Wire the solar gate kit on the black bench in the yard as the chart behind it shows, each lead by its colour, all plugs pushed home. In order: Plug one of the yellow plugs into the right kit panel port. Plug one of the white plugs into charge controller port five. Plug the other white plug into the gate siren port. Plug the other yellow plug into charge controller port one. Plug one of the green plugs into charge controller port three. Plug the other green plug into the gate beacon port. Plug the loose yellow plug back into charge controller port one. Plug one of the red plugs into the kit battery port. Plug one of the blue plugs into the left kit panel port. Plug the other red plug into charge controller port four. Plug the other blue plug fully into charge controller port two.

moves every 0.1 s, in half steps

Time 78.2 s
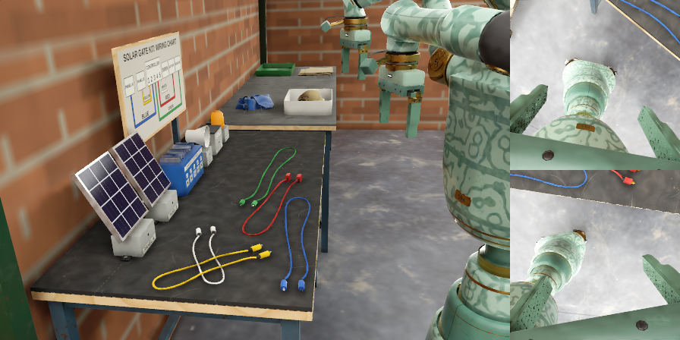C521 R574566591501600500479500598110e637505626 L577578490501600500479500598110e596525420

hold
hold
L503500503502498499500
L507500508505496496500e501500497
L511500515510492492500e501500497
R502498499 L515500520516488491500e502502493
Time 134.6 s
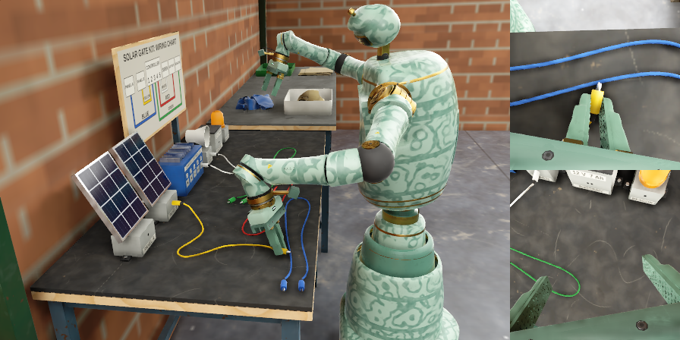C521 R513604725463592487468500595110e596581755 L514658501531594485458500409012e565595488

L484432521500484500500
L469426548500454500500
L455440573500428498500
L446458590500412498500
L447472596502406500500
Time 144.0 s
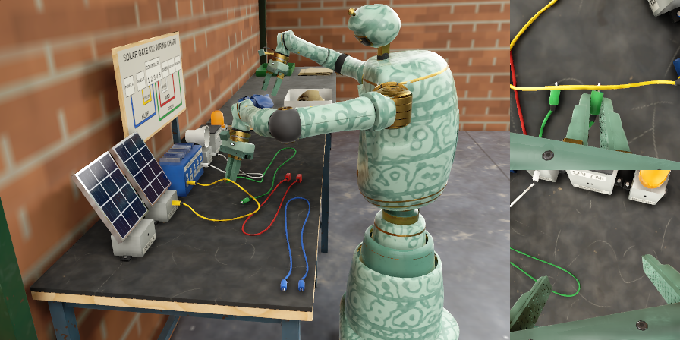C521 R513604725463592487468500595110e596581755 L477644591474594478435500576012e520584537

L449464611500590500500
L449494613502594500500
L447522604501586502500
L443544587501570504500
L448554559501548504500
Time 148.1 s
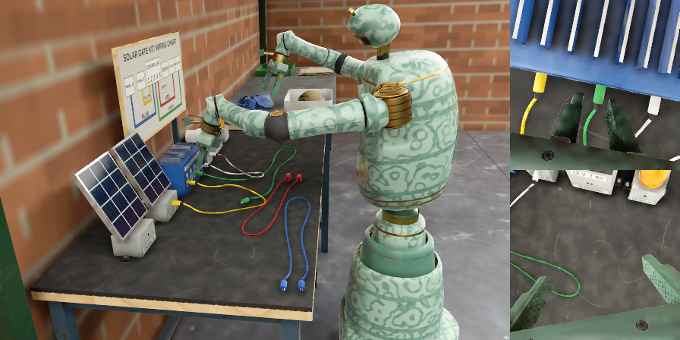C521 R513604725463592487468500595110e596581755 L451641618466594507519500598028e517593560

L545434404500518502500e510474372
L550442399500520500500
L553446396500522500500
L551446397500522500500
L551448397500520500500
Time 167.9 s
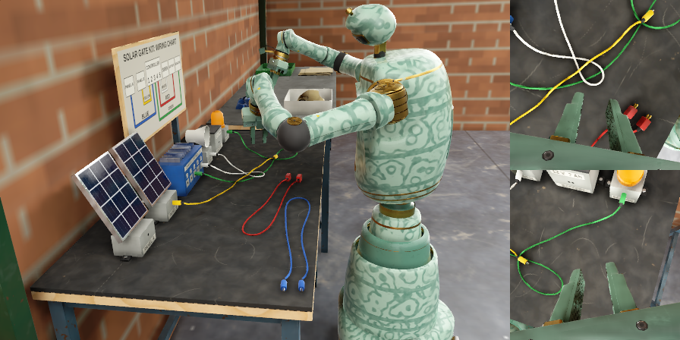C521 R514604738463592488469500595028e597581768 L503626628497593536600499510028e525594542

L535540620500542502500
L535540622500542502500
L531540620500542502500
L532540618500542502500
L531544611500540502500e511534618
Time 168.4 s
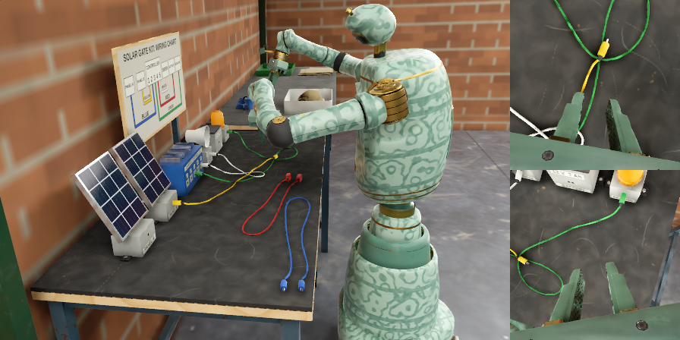C521 R514604738463592488469500595028e597581768 L511637660511594533596500470028e519601573

L529552603500536502500
L522556582500528502500
L514552557502520500500
L506532526502510500500
L500512506
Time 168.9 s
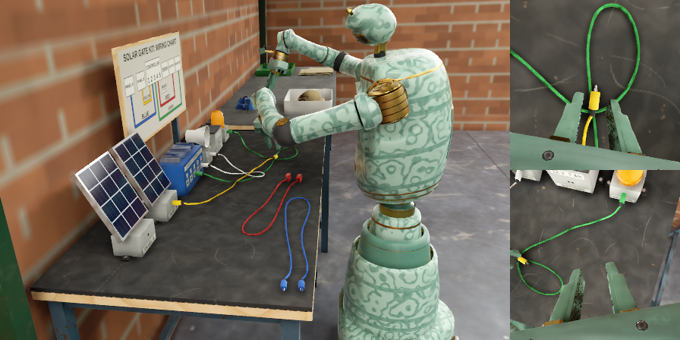C521 R514604738463592487469500595028e597581768 L517650679518594529586499449028e525608593

hold
hold
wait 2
L500498500
hold
L500498502
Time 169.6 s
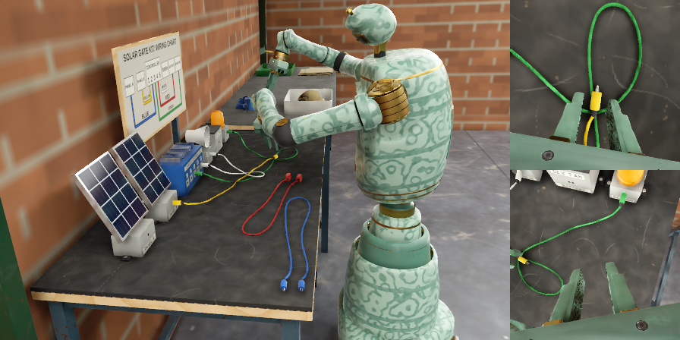C521 R514604738463592487468500595028e597581768 L517650679518594529586500449028e525608593

hold
hold
hold
L501522494500492500493
L502544492500486500500
L500548494
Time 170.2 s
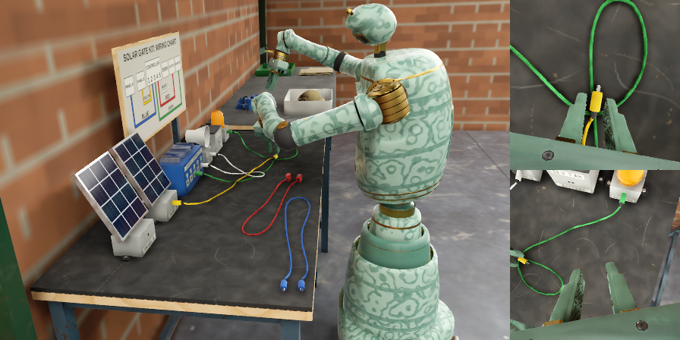C521 R514604738463592487468500595028e597581768 L517655678516594530589500454021e525611592

L499538498500496500500
L500522498
hold
hold
hold
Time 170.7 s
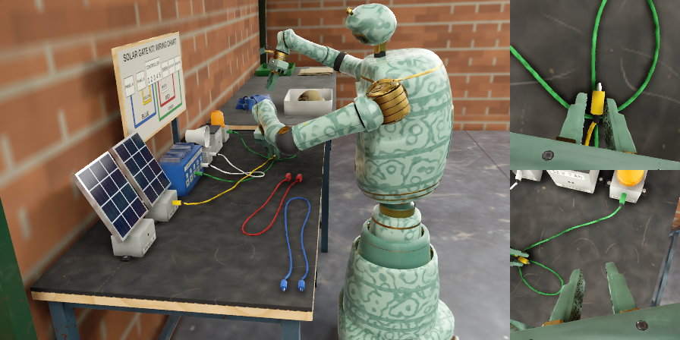C521 R514604738463592487468500595028e597581768 L517660678516594531589499455021e526614592

L500502500500500502490
L500502500500500502490
L502500500500500500493
L500498498500500500493
L500498498500500500493
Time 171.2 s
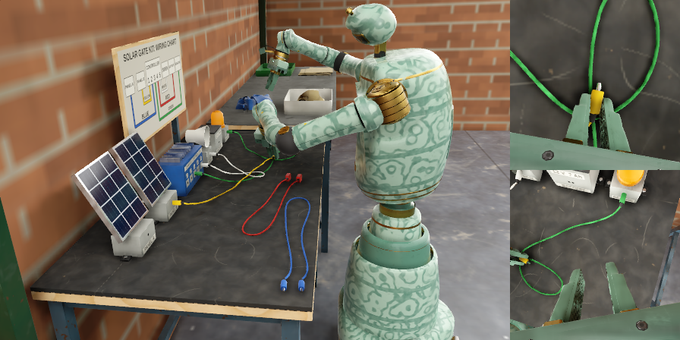C521 R514604738463592487468500595028e597581768 L517660678516594530589500455013e527614592

hold
L500484498
L501458494
L491436477500492500500
L475428454500476500500
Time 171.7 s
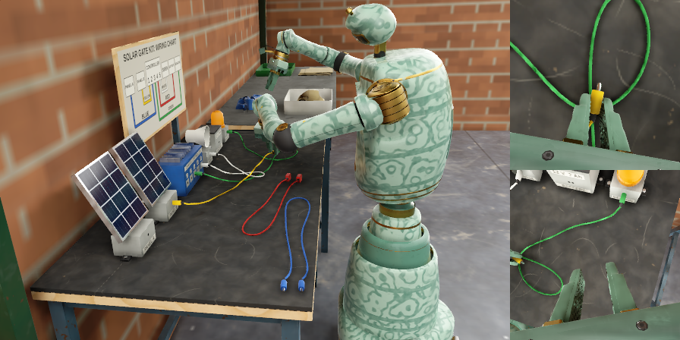C521 R514604738463592487468500595028e597581768 L516653676514594531590500457013e524610589

L454436430500458500500
L439454414500444498500
L431466406500434498500
L428472401500430498500
L426474401500430500500
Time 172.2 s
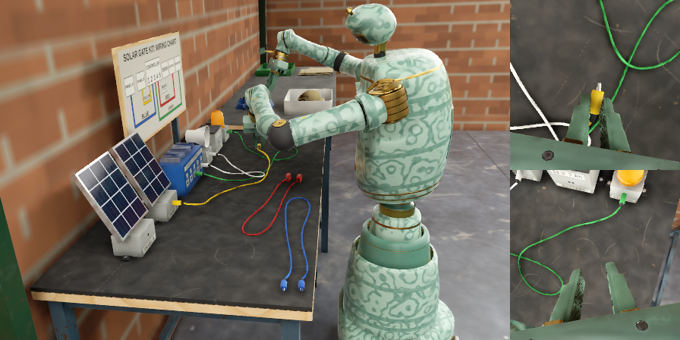C521 R514604738463592487468500595028e597581768 L500641654497594534600500508013e520602567

L424478400500430500500
L423486398500428500500
L425498398500428500500
L424506400500428500500e513496450
L422514400498426500500
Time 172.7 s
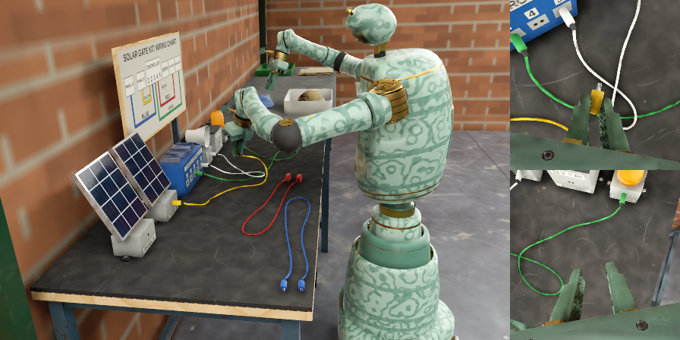C521 R514604738463592487468500595028e597581768 L480638627477594526574500567013e523597548

L422518400498426500500
L421518399500428500500
L424524410500436500500
L429536430500448502500
L439544457500466502500
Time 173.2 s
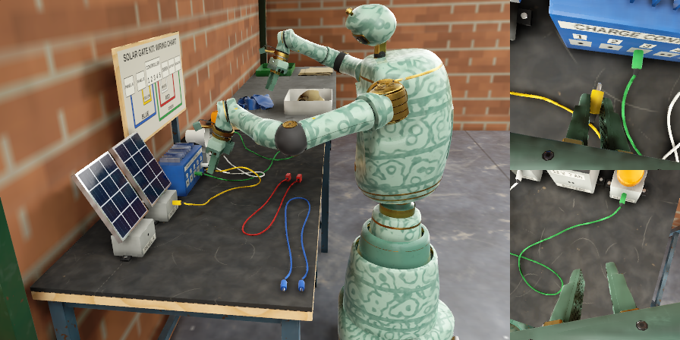C521 R514604738463592487468500595028e597581768 L460645603467594508523500597013e524597544

L454546484500484502500
L473534501
L490516506
L499502504
hold
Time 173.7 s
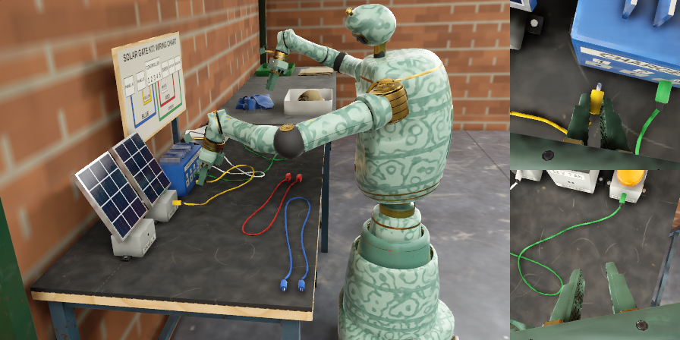C521 R514604738463592487468500595028e597581768 L453652601466594505516500599013e523600548

hold
hold
hold
L501498502
hold
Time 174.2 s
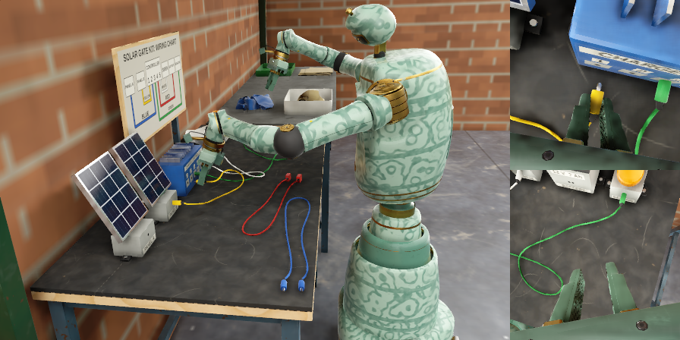C521 R514604738463592487468500595028e597581768 L453652601466594505516500599013e523601548

hold
hold
L495500497501500502500
L487500495500500506500
L485500492500500506500
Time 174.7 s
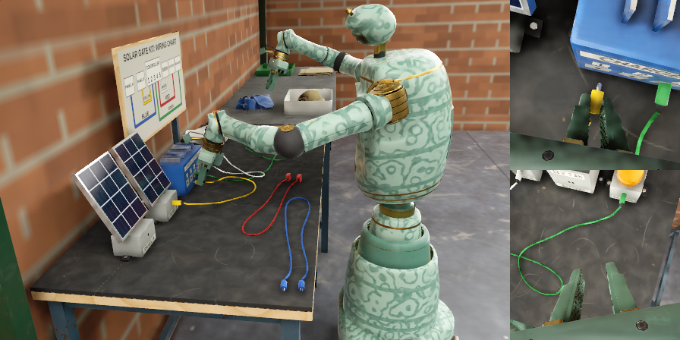C521 R514604738463592487468500595028e597581768 L451652601464593506516500599013e523601548

L485500494502500507500
L486500497
L488500499
L487500501
L487498503
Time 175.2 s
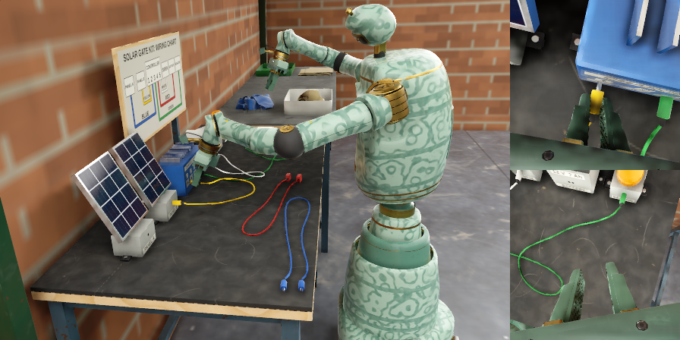C521 R514604738463592487468500595028e597581768 L448653600462592506516500599013e523601550

L485498502500500502500
L483498504
L479498503
L476498504
hold
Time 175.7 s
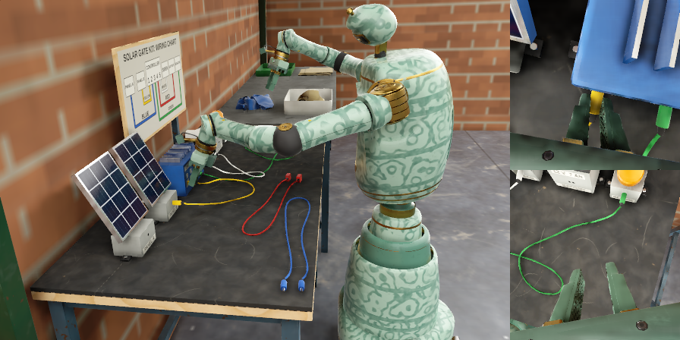C521 R515603738463592487468500595028e597581768 L445653601463593506516500599013e522601553

L483498502
hold
hold
L494498500
L502498499
L504498499
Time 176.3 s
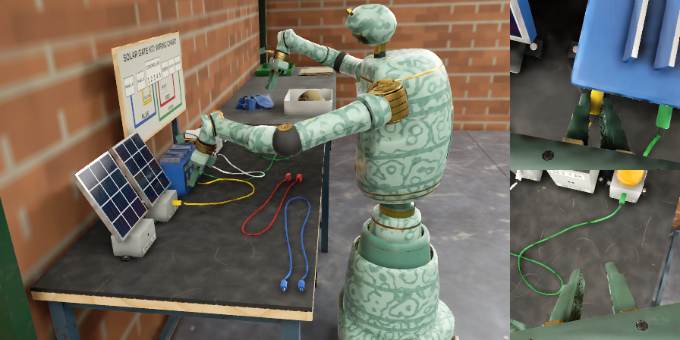C521 R514604738463592487469500595028e597581768 L445653601462592506516500599013e522601552

hold
L504496501
hold
L504496501500500500515
hold
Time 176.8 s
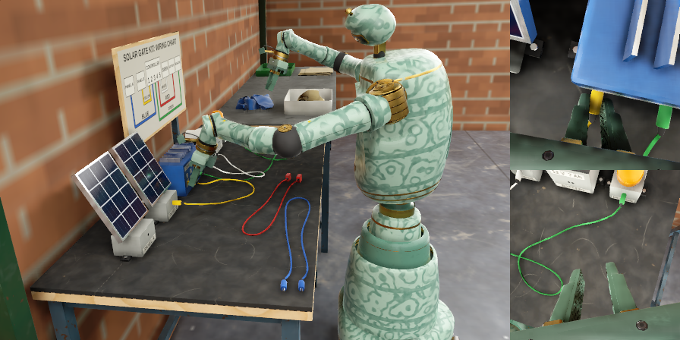C521 R514604738463592487469500595028e597581768 L445653601461592506516500599027e522601552

hold
hold
hold
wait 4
L500500498
hold
